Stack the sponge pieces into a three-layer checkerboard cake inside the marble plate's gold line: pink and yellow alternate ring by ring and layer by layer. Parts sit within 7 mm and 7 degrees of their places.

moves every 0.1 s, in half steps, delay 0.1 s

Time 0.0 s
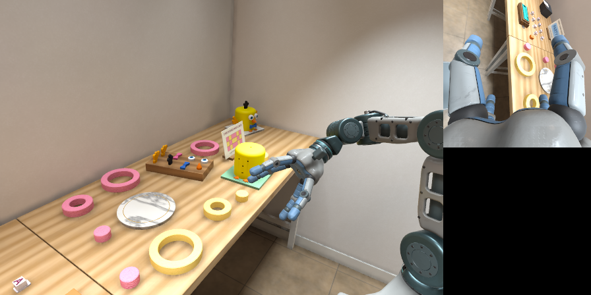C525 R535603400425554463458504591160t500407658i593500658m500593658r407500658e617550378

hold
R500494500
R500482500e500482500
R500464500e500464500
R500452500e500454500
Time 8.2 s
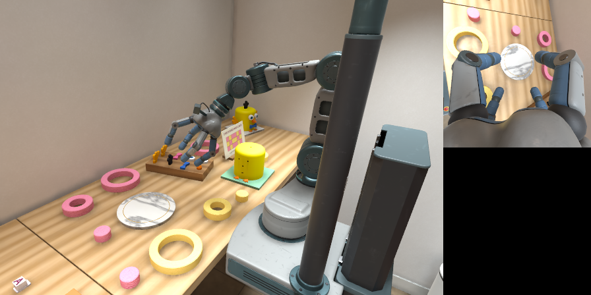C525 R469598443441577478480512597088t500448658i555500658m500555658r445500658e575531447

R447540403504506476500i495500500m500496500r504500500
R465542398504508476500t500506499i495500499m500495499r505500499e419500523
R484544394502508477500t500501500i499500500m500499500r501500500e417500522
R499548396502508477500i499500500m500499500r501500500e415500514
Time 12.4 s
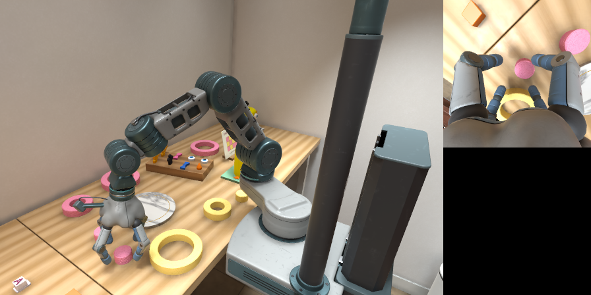C525 R438640389490599495545509589081t500450658i550500658m500550658r450500658e498544428

R493470512500504500500
R490492517500504500500
R490518517500504500500
R493526512500504500500
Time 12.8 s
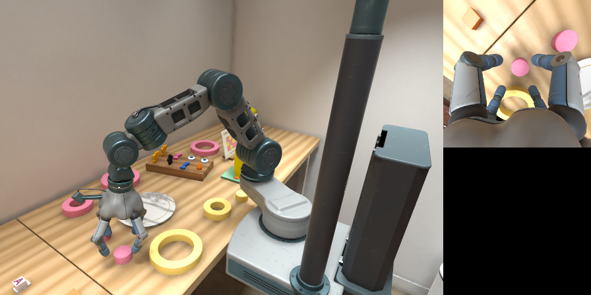C525 R436638392490599495548509587081t500450658i550500658m500550658r450500658e498544430

R497518505
R500508500
R502504499
hold
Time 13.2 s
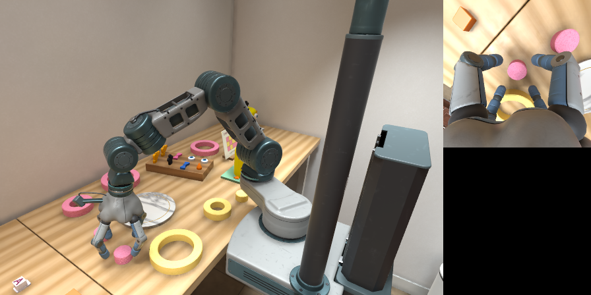C525 R435640393490599495549509587081t500450658i550500658m500550658r450500658e498544430

hold
hold
R500512500t500512500i488500500m500488500r512500500
R500524500e495516495
R500534500t500513500i488500500m500488500r512500500
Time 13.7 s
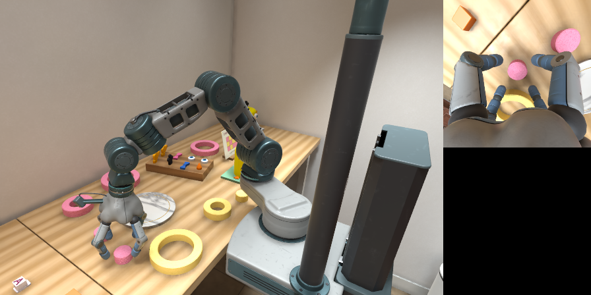C525 R436642393490599495549509587071t500456658i545500658m500546658r455500658e497546429

R500536500t500511500i488500500m500487500r513500500
R500530500t500502499i497500499m500498499r502500499
R500518500t500504500i496500500m500496500r504500500
Rt500502499i498500499m500498499r502500499
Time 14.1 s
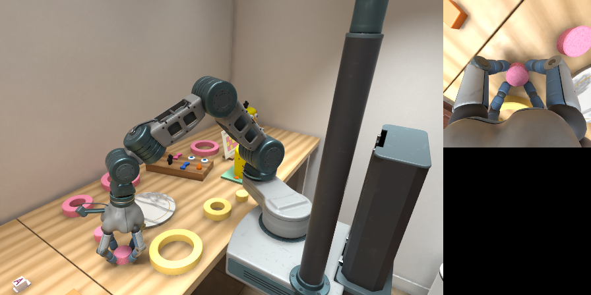C525 R435649393490599495549509587048t500467658i534500658m500534658r466500658e496548428

Rt500503500
Rt500501500i499500500m500499500r501500500
Ri499500500m500499500
Rr501500500
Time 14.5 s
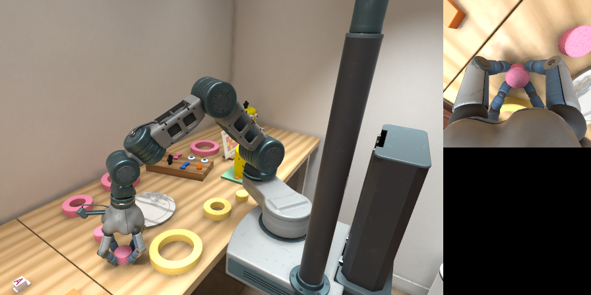C525 R436649393490599495549509587046t500468657i533500657m500533657r467500657e496548428

hold
Rt500501500i498500500
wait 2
R498492501m500498500
R499482504
R501468516
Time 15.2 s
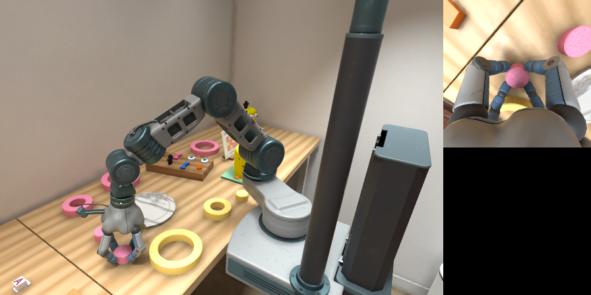C525 R435648393490599495549510587045t500468658i532500657m500533657r468500657e496547429

R503458532500502500500
R504458557500504500500
R504466580500506500500
R504474595500506500500
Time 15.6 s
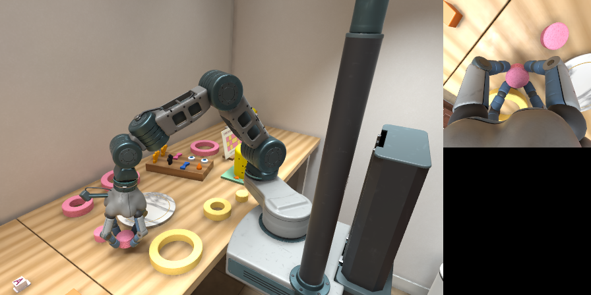C525 R436640402489599495550510586045t500468658i532500657m500533658r468500657e500544433

R506482600500506500500
R506490602501506498500
R506496602501506498500
R506502600500506500500
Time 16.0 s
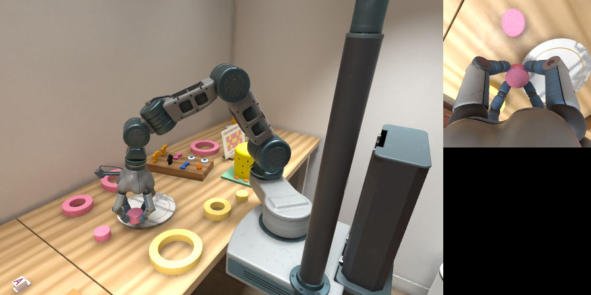C525 R437637426490599496554509583045t500469658i532500658m500533658r468500657e507541445

R506508594500506500500
R506514579
R503518562502502499500
R500516537
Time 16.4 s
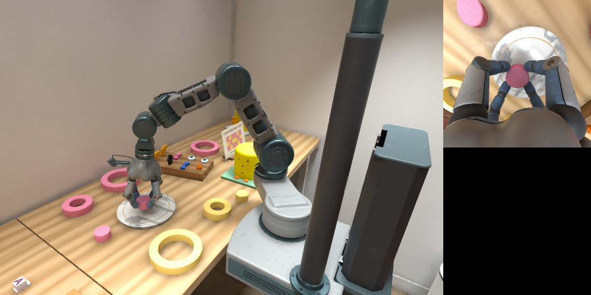C525 R438639441490599496557509582045t500469658i532500658m500533658r468500657e508541451

R501512518501502502500
R500508506e503510503
R501506502
hold
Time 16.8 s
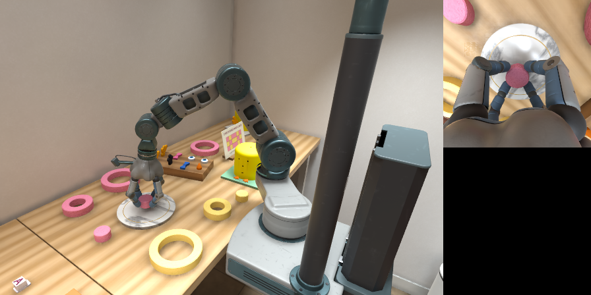C525 R438642445489599496557509581045t500469658i532500658m500533658r468500657e508542453

hold
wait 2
R499500504
R500502506
R500506506
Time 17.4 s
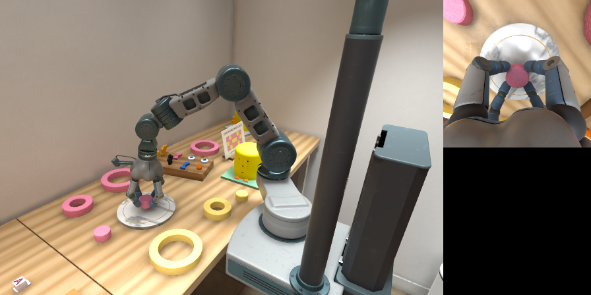C525 R438642446489599496557509581045t500469658i532500658m500533658r468500657e508543453

R500510506
R499514504
R501514502
R502512499
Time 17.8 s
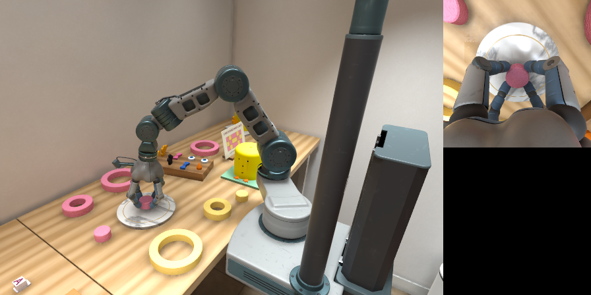C525 R438644447489599496557509581045t500469658i532500658m500533658r468500657e508543453

R500508500m500499499
R500504500
hold
hold
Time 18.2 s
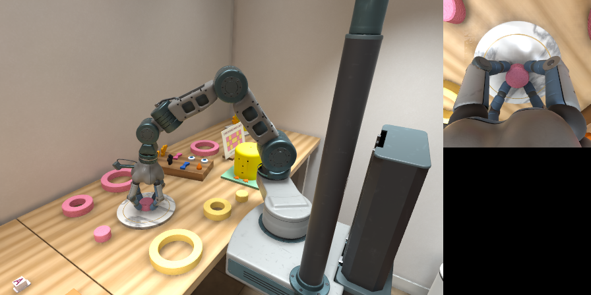C525 R438646447489599496557509581045t500469658i532500657m500533657r468500657e507544453

hold
Ri499500500
R500498500i501500500m500500501r499500500
R500496500t500498500i502500500m500502500r498500500
R500494500t500495500i505500500m500505500r495500500
R500490500t500488500i510500500m500511500r490500500
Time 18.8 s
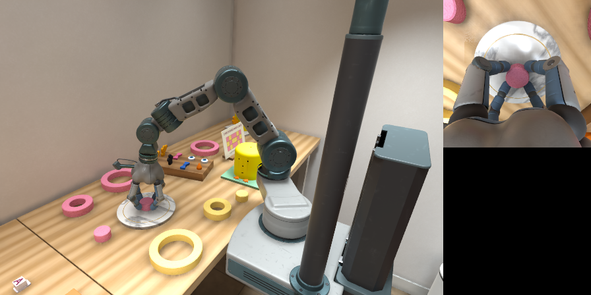C525 R438645447489599496557509581046t500468658i533500658m500533657r467500657e507544453

R500484500t500478500i521500500m500522500r478500500
R506466498501500510500t500470500i530500500m500531500r469500500
R516452499502500522500t500474500i528500500m500527500r473500500
R550452500504498530500
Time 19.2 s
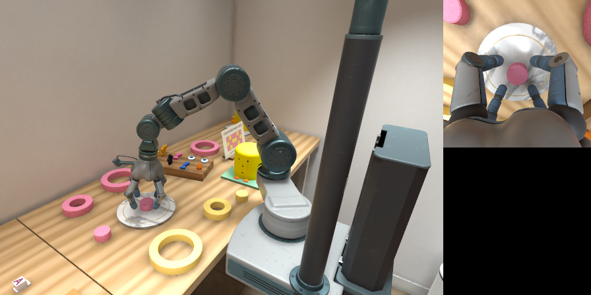C525 R438640447484599497557512581098t500441658i557500658m500558658r442500658e515540453

R582464502505496534500
R601476502504494528500
R607484503503492518500
R604490501504492499500r499500500
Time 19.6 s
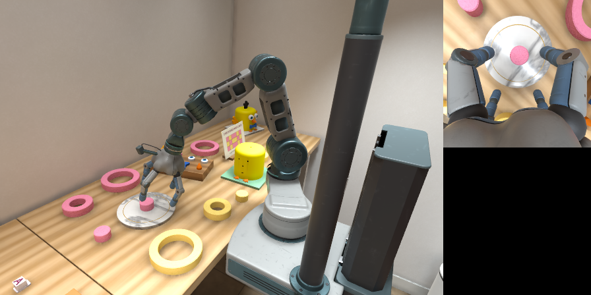C525 R452633447464593499551520583120t500431658i570500658m500569658r431500657e536534453

R602494502504492484500
R601500502502492472500
R601504502502492464500
R599510503504492462500
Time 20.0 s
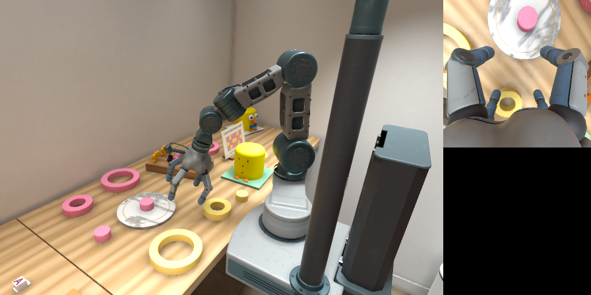C525 R477632448473596500547514587120t500431658i570500658m500570658r430500657e556531454

R592518503502492464500
R578528503501494475500
R557532502501496487500
R535530500
